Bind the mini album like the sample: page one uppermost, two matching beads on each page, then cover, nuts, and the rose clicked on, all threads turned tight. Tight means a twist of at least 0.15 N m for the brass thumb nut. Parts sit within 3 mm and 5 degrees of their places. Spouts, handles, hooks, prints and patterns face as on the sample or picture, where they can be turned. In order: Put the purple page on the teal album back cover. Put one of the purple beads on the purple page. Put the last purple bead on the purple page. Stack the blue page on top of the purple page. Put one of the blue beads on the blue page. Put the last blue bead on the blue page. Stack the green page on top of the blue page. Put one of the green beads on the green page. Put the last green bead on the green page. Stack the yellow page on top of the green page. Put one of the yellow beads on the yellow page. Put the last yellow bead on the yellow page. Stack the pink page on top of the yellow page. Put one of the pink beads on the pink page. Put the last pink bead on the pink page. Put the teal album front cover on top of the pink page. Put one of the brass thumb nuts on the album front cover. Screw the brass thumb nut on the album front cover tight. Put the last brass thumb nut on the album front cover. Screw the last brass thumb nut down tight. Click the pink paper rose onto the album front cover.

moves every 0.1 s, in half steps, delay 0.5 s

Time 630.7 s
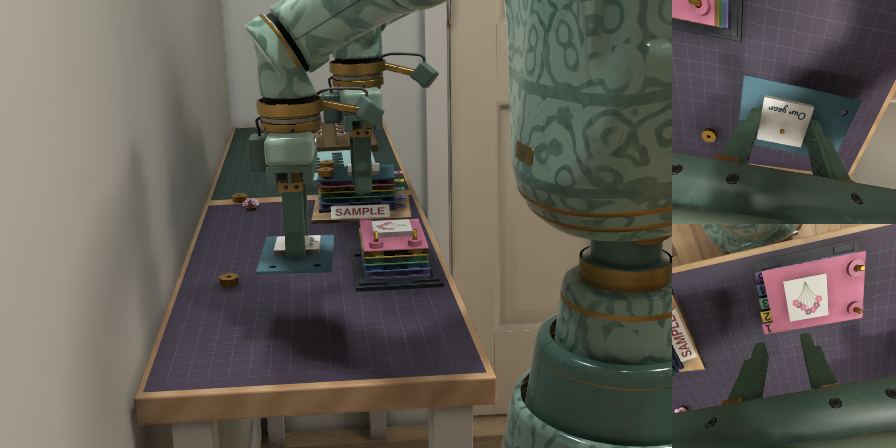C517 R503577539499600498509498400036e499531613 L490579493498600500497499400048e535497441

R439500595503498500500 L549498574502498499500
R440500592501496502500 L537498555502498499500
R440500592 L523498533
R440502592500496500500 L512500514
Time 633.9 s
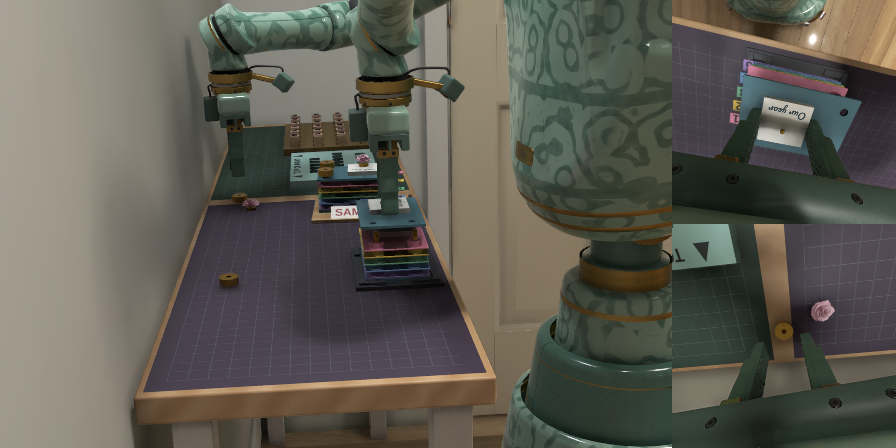C517 R457589608499600499517499402036e513534655 L515582527499600500501500400048e521496462

hold
hold
R502512499 L502506499
R502528499 L502512499
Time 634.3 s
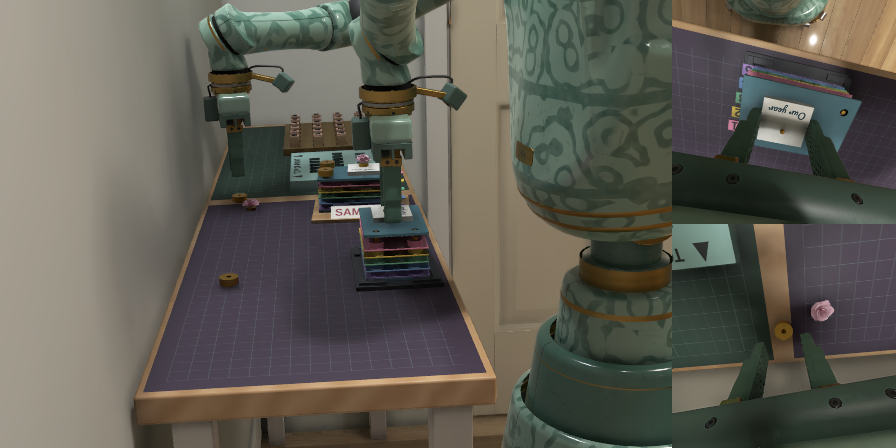C517 R457589608499600499517499402036e513534655 L514584527499600500501500400048e521498462

R502540499 L500510500
R500542500 L500504500
R501536502500500500500
R500526500
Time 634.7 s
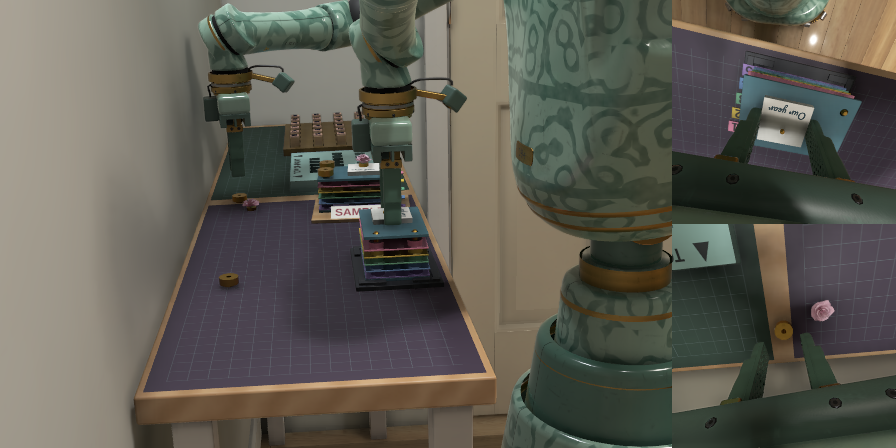C517 R457589608499600499517499402036e514535655 L515584527499600500501500400048e521498462

R500512500
hold
hold
R500500500500500500484
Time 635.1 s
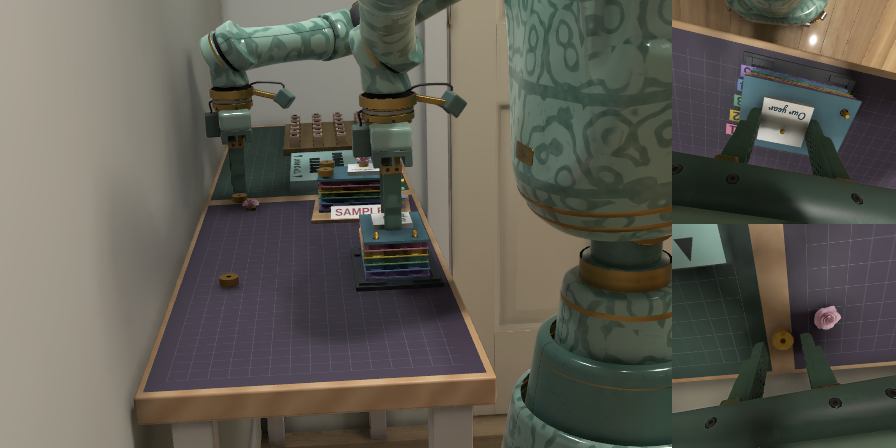C517 R457597608499600499517499402036e515538653 L515586527499600500501500400048e521499462

hold
hold
hold
R500500500500500500495
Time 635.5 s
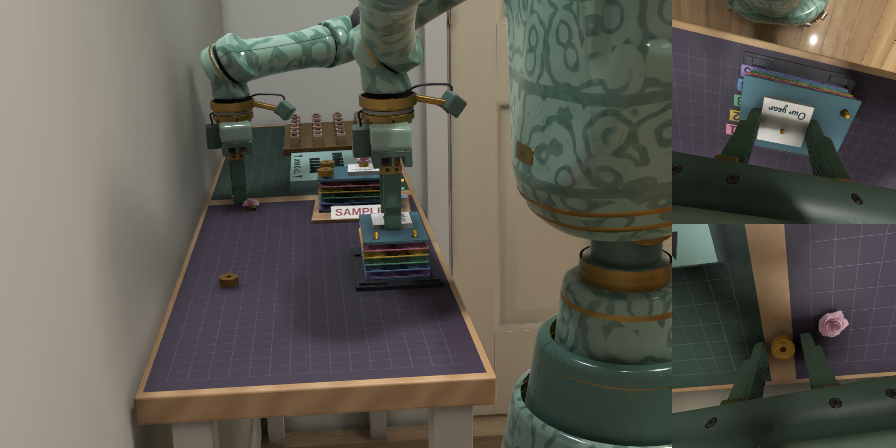C517 R457600608499600499518499402036e515539653 L515586527499600500501500400048e521499462

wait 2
R502476499500492500500 L502502499500500500511
R506450495500480500500
R516426478500458500500
R530422461500436500500 L500496500
R539434450500422500500 L500476500
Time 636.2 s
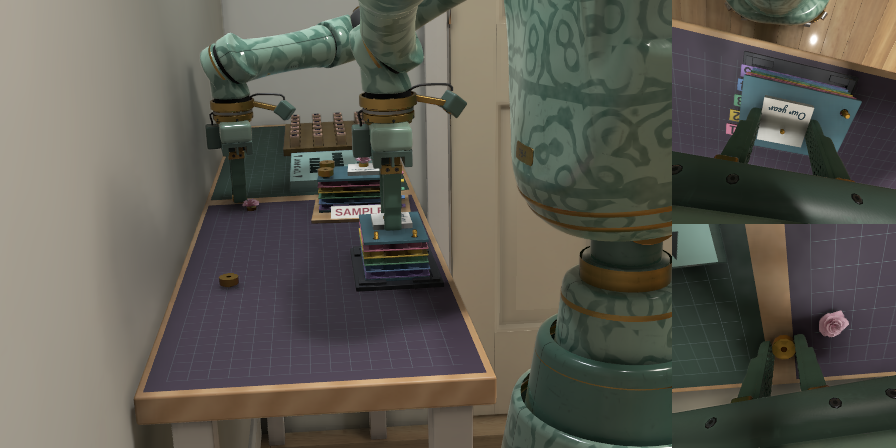C517 R457600608499600499518499402023e515539653 L515586527499600500501500400048e521499462

R542452445502416499500 L495454494500500500477
R544468441502416499500 L479444470
R544478441500418500500e490510477 L460448442
R545486439500418500500e492516472 L447462421
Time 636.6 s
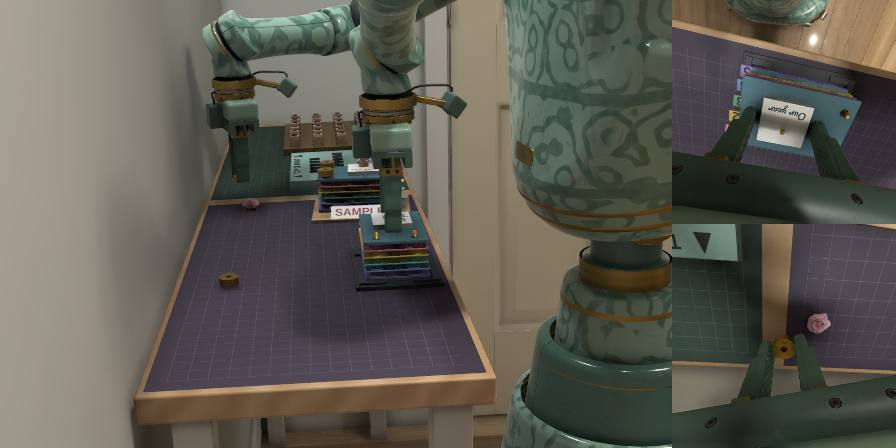C517 R460587604499600499544500410023e513534655 L515586527499600500501500400059e521499462

R544492441500418500500e491516468 L442476412
R543494439502416499500e488516465 L440488409
R543496439502416499500e488518462 L438494408
R541498441500418500500e492518460 L438498408
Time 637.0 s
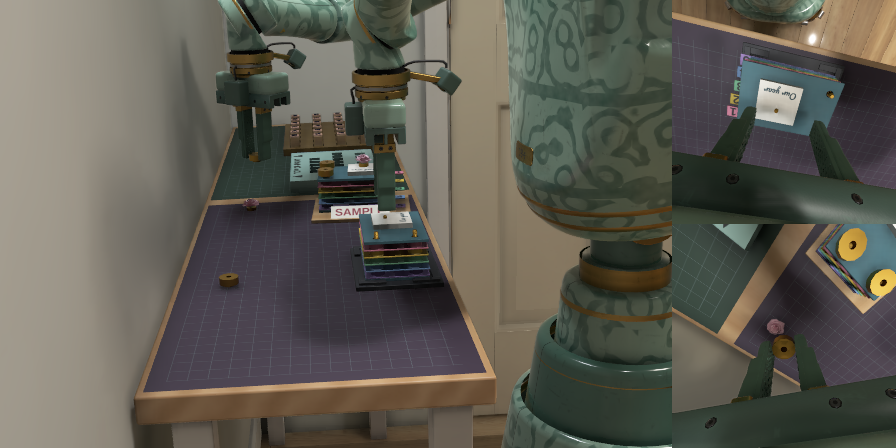C517 R469579592499600499588501452023e511534652 L510576521499600500501500400059e525492456

R542500442500420500500e493518458 L440498409
R542500442500418500500e493520456 L440500409
R541500441500416500500e495520451 L440502409
R540500442500418500500e496518450 L441506411
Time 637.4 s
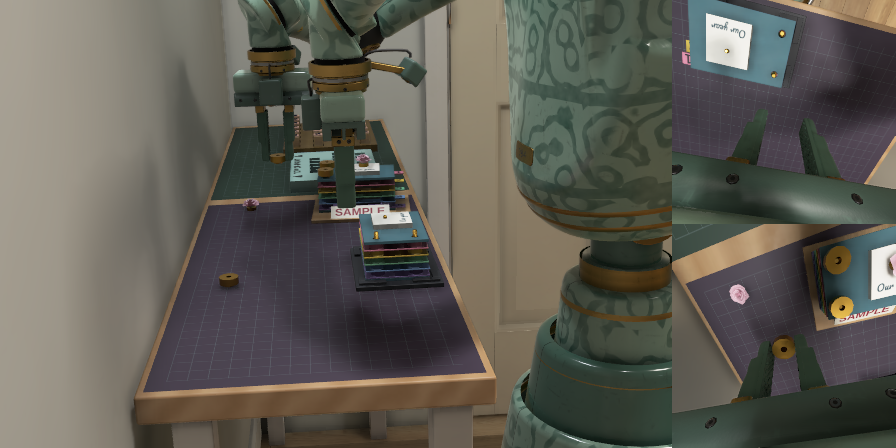C517 R478578579499600500599501511023e509537645 L497572502499600500501500400036e533492444

R540498442500418500500 L445508415498498501500
R541498441500418500500e489504451 L455512433
R540498442500418500500 L469514455
R540500442500418500500e492500448 L484508479
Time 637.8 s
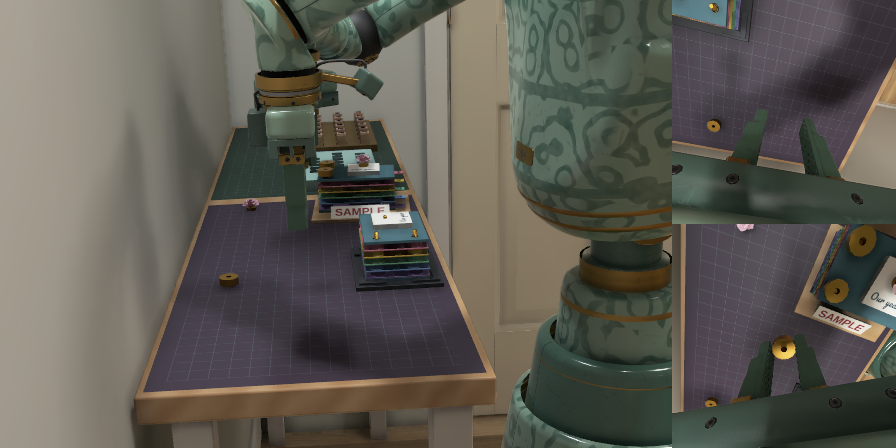C517 R486578567499600499575501566023e507541635 L484572483500600500501500400036e538495439

R540498442500418500500e495502446
R537498442498418501500e494496447
R537500442500418500500e498498446
R538498440500418500500e503500442
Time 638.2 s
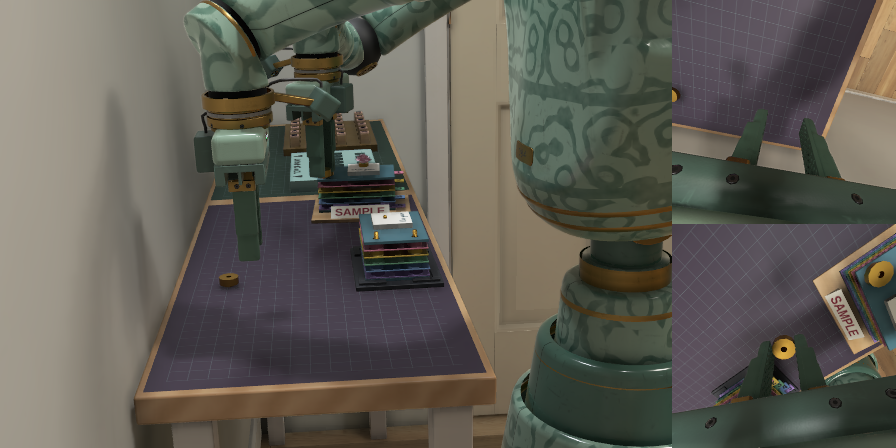C517 R495578555499600500524500597023e505543624 L474575469500600500502500400036e538498439

R538498440500418500500e504500441
R537498442500418500500e508504442
R537500442499416498500e508498442
R537500442499416498500
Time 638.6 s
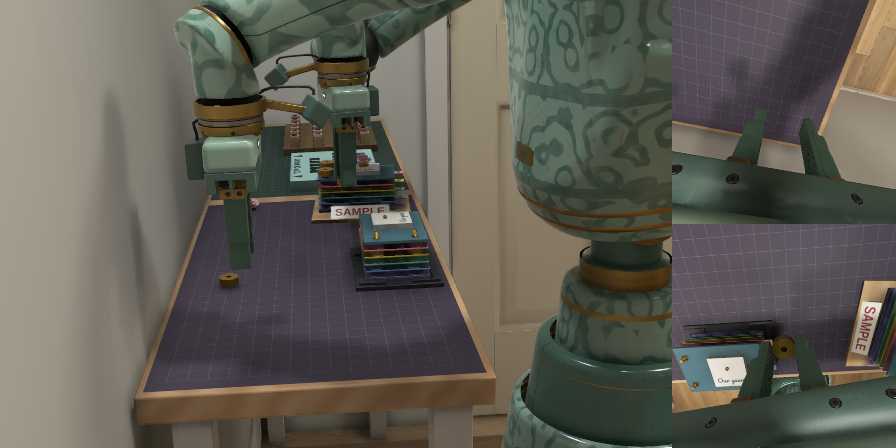C517 R503578542499600500465500594023e504542613 L474575468499600500502500400036e537499439

R535498440498416501500e515498442
R535498443500420500500e518498442
R531498447500424500500e515494447
R526500459499442498500e511492461
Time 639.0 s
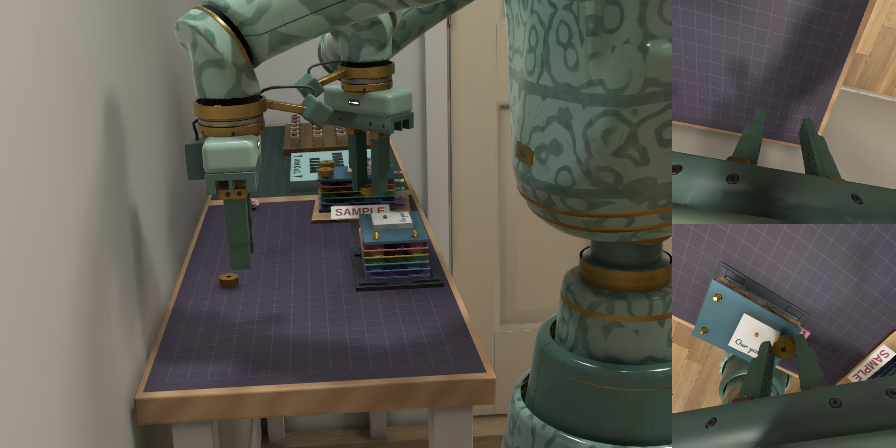C517 R511578530499600500418499557023e506542600 L474575468499600500502500400036e537499439

R518498471497458500500e509494474
R509498486498478501500
hold
R500498500500500500500
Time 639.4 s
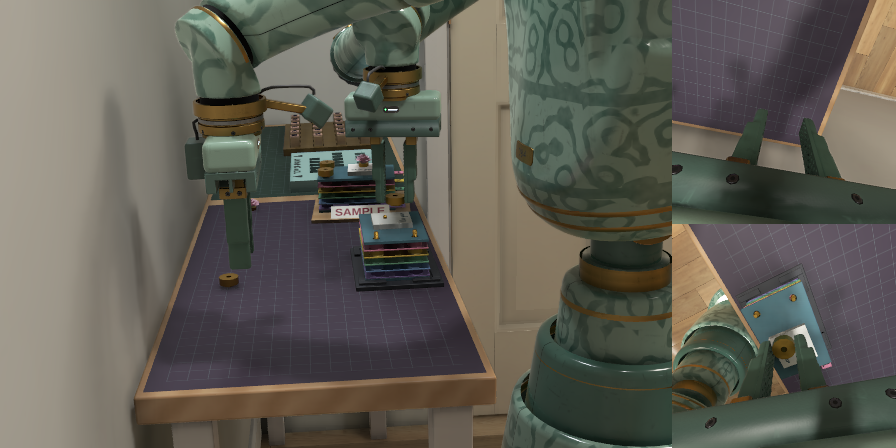C517 R518578518499600501400499502023e509541588 L474575468499600500502500400036e537499439

R500498500
R502500499
R506508495
R508516491
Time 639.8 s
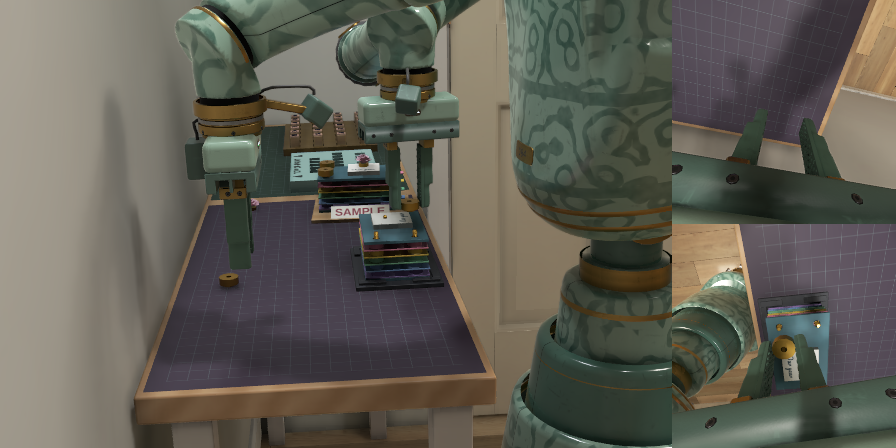C517 R520578514499600500402499482023e510541584 L474575468499600500502500400036e537499439

R508522491
R503522495
R502518499
R502512499
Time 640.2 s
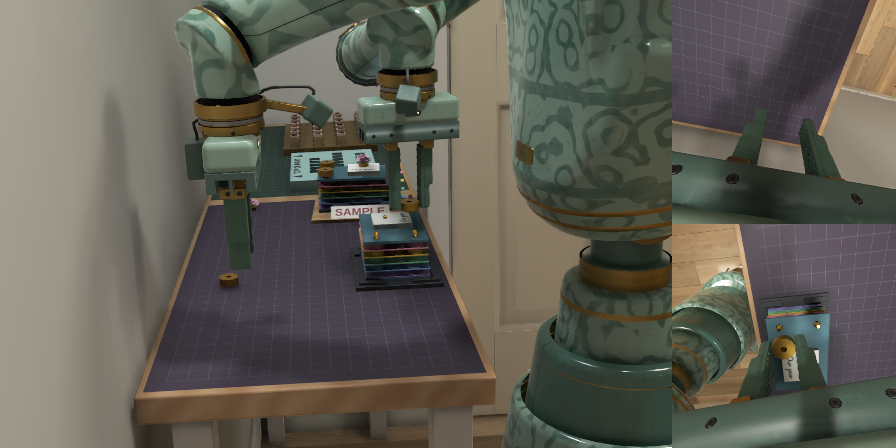C517 R520578513499600500402499483023e511541584 L474575468499600500502500400036e537499439

R500508500
R501508502
R501506502
hold
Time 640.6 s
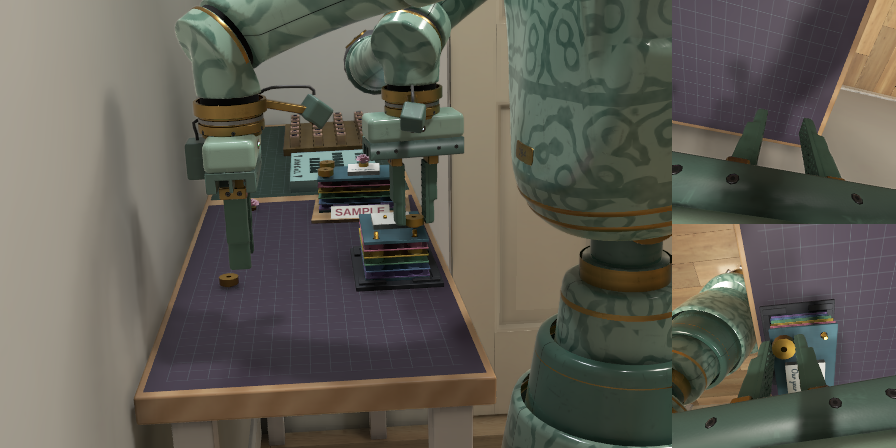C517 R521583512499600500402499483023e514544583 L474575468499600500502500400036e537499439

hold
R500502500500500500490
R502500499500504500500
R502500499500528500500
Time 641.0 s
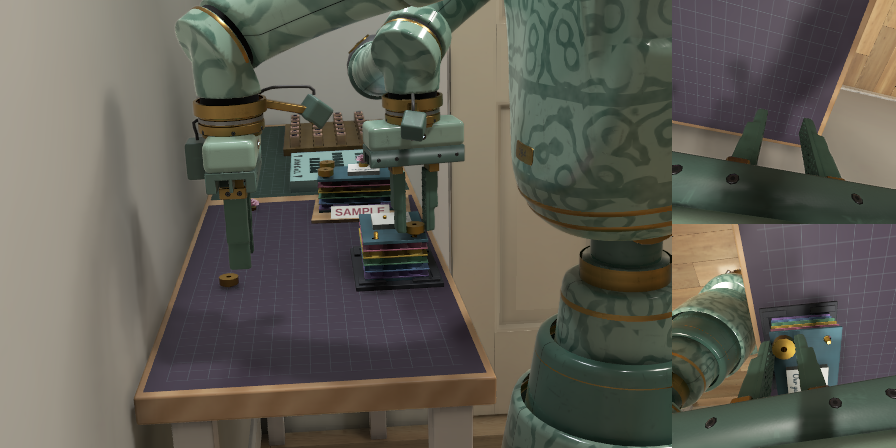C517 R521584512499600500402499483023e514545583 L474575468499600500502500400036e537499439

R500500500500556500500e496496498
R500500500500586500500
R500500500500604500500
R500500500500614500500
R501500502500616500500e489484502
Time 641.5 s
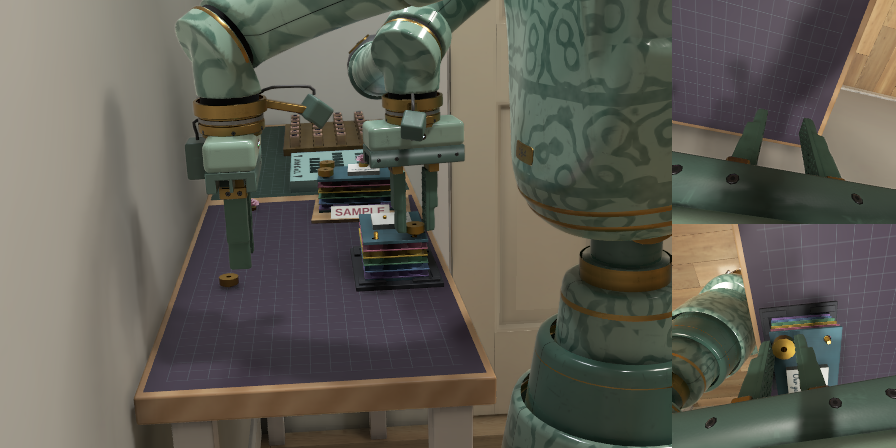C517 R521584512499600500401499486023e514545583 L474575468499600500502500400036e537499439

R501500502500614500500
R501500502500614500500
R500500500500618500500e490482501
R500500500500616500500
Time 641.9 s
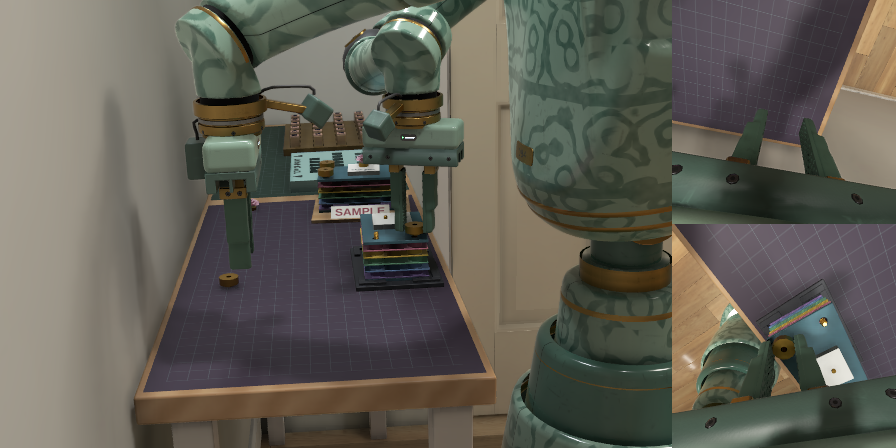C517 R521584511499600500412500548023e511541583 L474575468499600500502500400036e537499439

R500500500500614500500
R500500500500616500500
R500500500500616500500e490484501
R500500500500614500500
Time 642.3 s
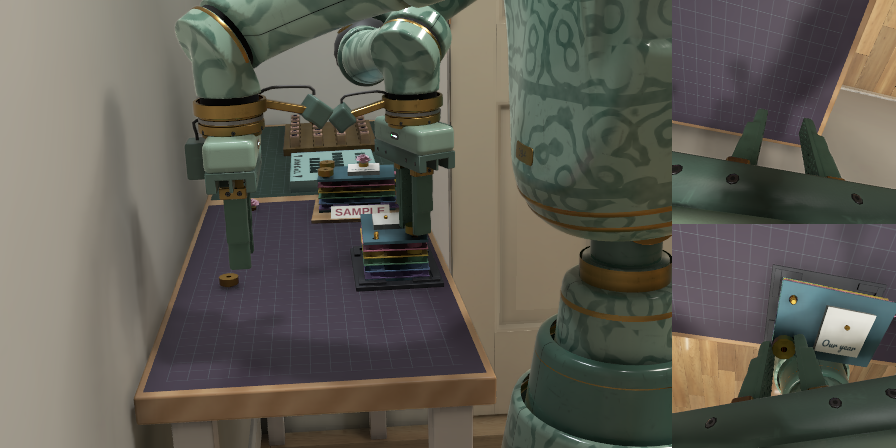C517 R521584511500600500478500598023e509538583 L474575468499600500502500400036e537499439

R500500500500614500500
R500500500500616500500e491482502
R500498500500616500500
R500498500500616500500
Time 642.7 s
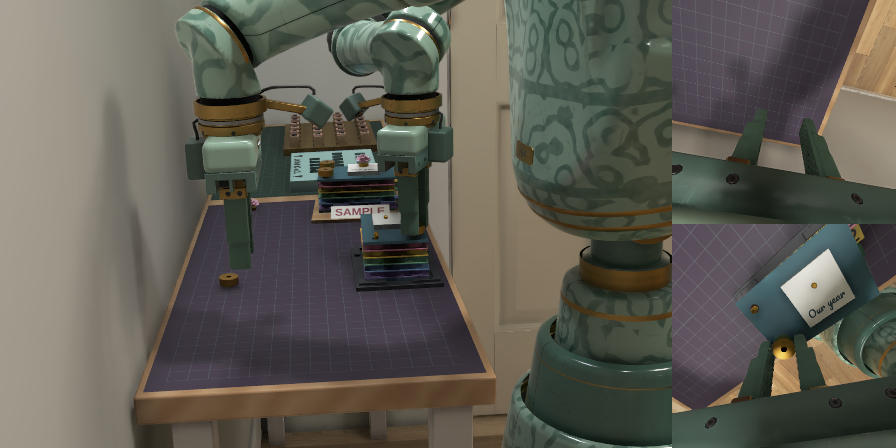C517 R521584511500600500559500581023e507533583 L474575468499600500502500400036e537499439

R500498500500616500500
R501498502500614500500e494482500
R500498500500616500500
R500498500498616501500
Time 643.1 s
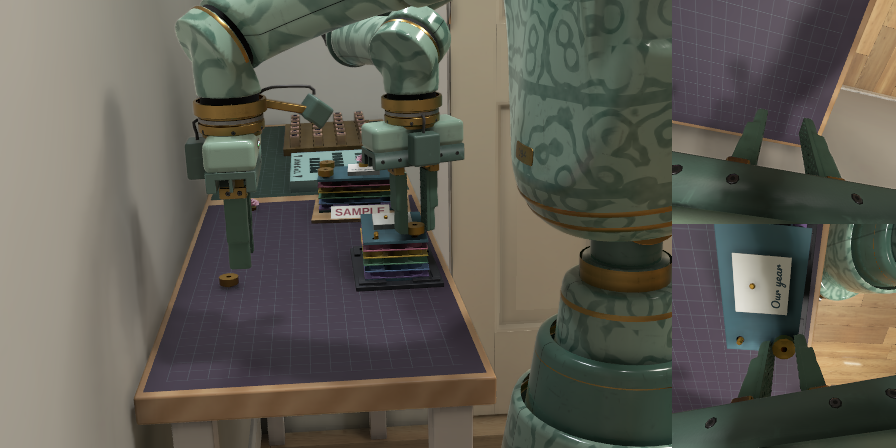C517 R521584511500600499599500511023e505529583 L474575468499600500502500400036e537499439

R500498500498616501500
R500498500500610500500e495480497
R500498500500592500500
R500498500500568500500
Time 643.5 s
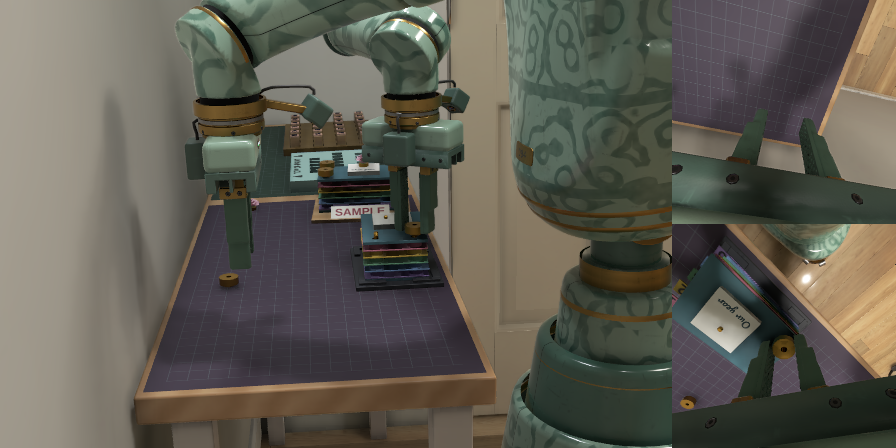C517 R521584512500600499574500433023e503525582 L474575468499600500502500400036e537499439

R500498500500538500500
hold
hold
hold
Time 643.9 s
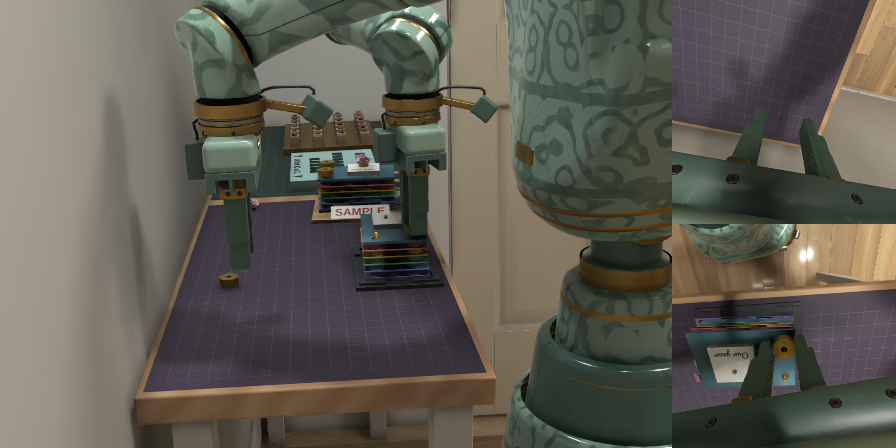C517 R521584512499600499503499400023e502520582 L474575468499600500502500400036e537499439

hold
hold
R501498502
hold
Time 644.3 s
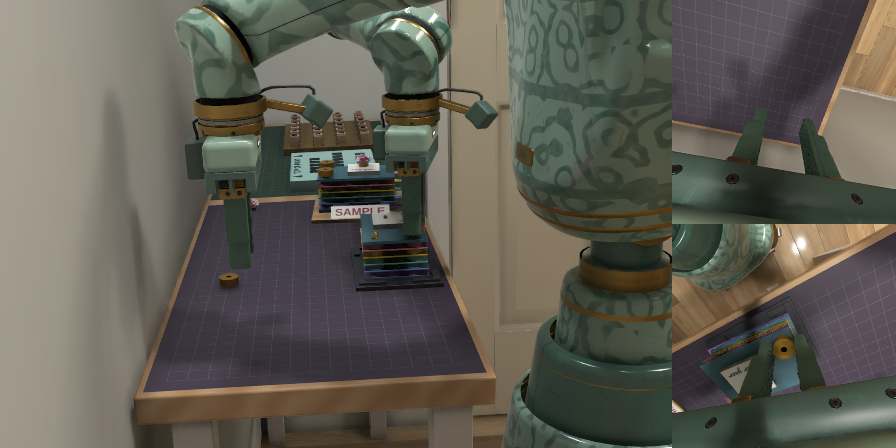C517 R521584512499600500479499402023e502518581 L474575468499600500502500400036e537499439

hold
R501500502500500500510
R503500503500496500500
R503500503500472500500
R501500502500442500500
R500500500500414500500
R500500500500394500500e507528505
R500500500500386500500
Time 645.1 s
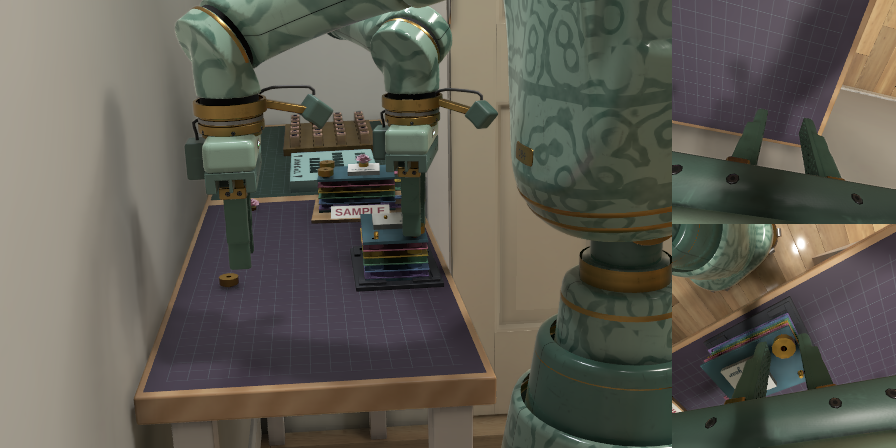C517 R521584512499600500480499402033e502519582 L474575468499600500502500400036e537499439

R501500502500384500500
R501500502500384500500
R501500502500384500500e508526503
R502500499500384500500
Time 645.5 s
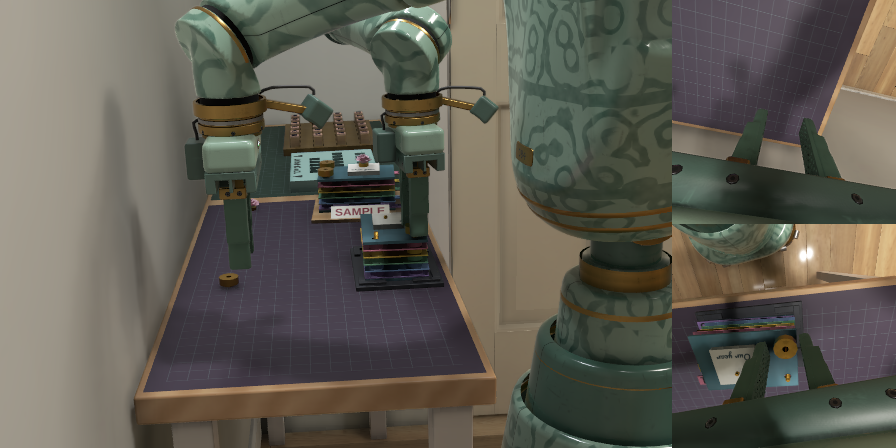C517 R521584512500600499536499407033e503522582 L474575468499600500502500400036e537499439

R500500500500384500500
R500500500500384500500
R501500502498384501500e510524502
R501500502498384501500
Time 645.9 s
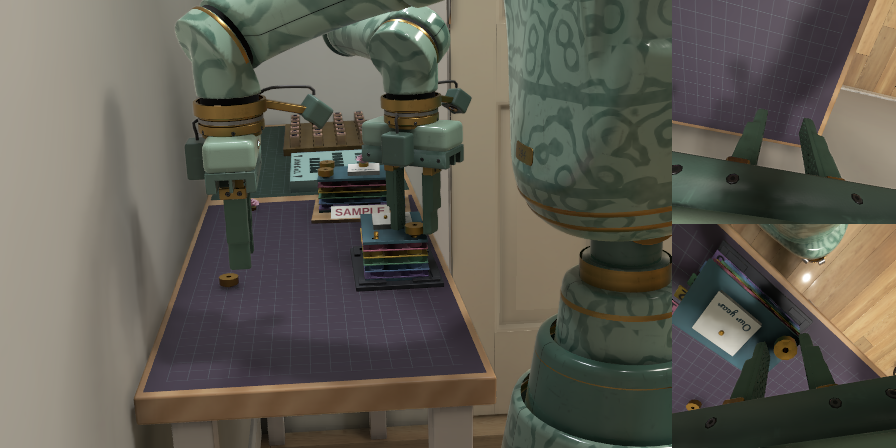C517 R521585512500600499594500465033e504527583 L474575468499600500502500400036e537499439

R501500502500386500500
R500498500501384502500e511520498
R502498499500384500500
R503500500500384500500
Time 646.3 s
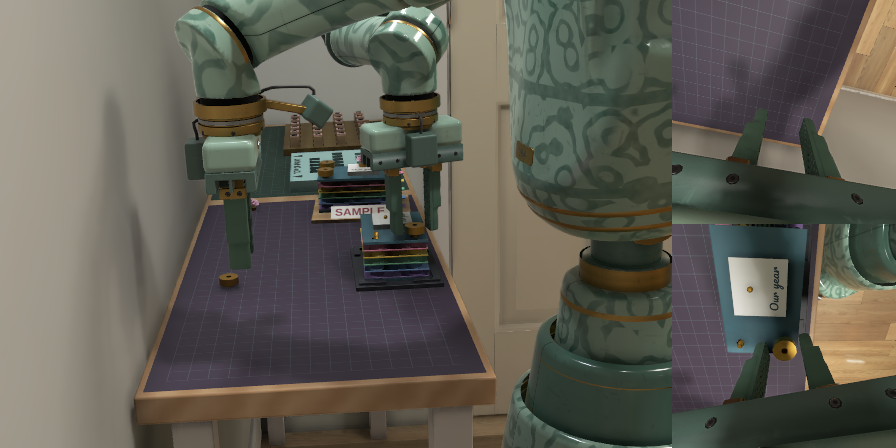C517 R521585512501600500588500548033e506532584 L474575468499600500502500400036e537499439

R503500500500384500500
R500500500500384500500e513522499
R500500500500384500500
R501500502498384501500
